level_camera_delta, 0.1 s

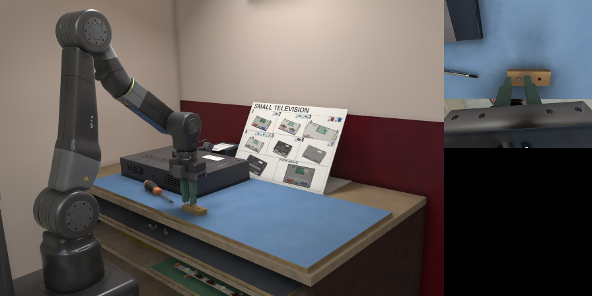R -116 434 1208, 0 100 0, 76 0 -65, 22. Base. Camera 482, -1 23 97, 100 4 0

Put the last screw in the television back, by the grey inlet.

R500507500500500500500 B500500500
